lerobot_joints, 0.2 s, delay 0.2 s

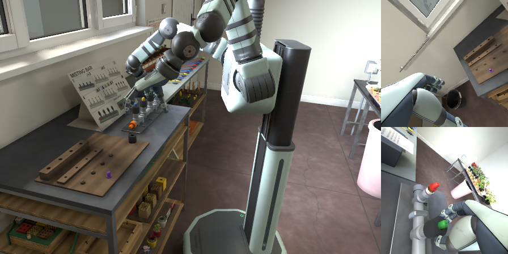R joints 115 9 -5 75 48 -62 105, 444 -407 110, -1 -1 -100, -90 -43 1, 23, tips 5 21 103, 21 58 105, 5 56 105, -9 36 47. L joints 160 -14 -62 125 -56 -16 -18, 406 353 345, 0 0 -100, -100 0 0, 81, tips 13 10 103, 18 -89 104, 3 -89 105, -11 -90 102. Torso joints 710. Base. Camera 349 1122 662, -7 -90 -43, -100 6 5
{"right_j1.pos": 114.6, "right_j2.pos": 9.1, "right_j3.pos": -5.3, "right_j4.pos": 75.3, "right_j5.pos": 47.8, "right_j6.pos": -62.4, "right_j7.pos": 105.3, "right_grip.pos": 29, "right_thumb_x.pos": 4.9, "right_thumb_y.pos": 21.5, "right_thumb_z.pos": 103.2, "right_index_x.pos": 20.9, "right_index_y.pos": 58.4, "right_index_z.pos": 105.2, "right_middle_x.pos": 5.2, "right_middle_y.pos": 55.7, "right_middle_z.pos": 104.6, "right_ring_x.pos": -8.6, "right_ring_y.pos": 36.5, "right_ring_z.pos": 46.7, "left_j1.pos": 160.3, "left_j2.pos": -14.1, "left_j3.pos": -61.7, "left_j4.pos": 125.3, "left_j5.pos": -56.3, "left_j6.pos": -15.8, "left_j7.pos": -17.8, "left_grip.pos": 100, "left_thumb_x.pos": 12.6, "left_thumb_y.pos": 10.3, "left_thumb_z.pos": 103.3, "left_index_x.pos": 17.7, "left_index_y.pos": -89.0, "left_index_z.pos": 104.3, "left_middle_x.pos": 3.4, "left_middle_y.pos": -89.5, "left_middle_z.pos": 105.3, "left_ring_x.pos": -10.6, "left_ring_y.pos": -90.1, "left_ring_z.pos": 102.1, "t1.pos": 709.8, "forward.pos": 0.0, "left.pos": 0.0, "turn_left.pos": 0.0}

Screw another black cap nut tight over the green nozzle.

{"right_j1.pos": 113.6, "right_j2.pos": 9.9, "right_j3.pos": -5.3, "right_j4.pos": 72.2, "right_j5.pos": 48.8, "right_j6.pos": -65.7, "right_j7.pos": 107.1, "right_grip.pos": 12, "right_thumb_x.pos": 22.4, "right_thumb_y.pos": 37.4, "right_thumb_z.pos": 99.3, "right_index_x.pos": 18.4, "right_index_y.pos": 46.6, "right_index_z.pos": 102.1, "right_middle_x.pos": 4.9, "right_middle_y.pos": 49.8, "right_middle_z.pos": 102.5, "right_ring_x.pos": -8.6, "right_ring_y.pos": 36.6, "right_ring_z.pos": 46.8, "left_j1.pos": 160.1, "left_j2.pos": -14.1, "left_j3.pos": -61.6, "left_j4.pos": 125.2, "left_j5.pos": -56.2, "left_j6.pos": -15.7, "left_j7.pos": -17.7, "left_grip.pos": 100, "left_thumb_x.pos": 12.6, "left_thumb_y.pos": 10.3, "left_thumb_z.pos": 103.3, "left_index_x.pos": 17.8, "left_index_y.pos": -89.0, "left_index_z.pos": 104.3, "left_middle_x.pos": 3.4, "left_middle_y.pos": -89.5, "left_middle_z.pos": 105.3, "left_ring_x.pos": -10.6, "left_ring_y.pos": -90.1, "left_ring_z.pos": 102.1, "t1.pos": 709.9, "forward.pos": 0.1, "left.pos": 0.0, "turn_left.pos": 0.0}
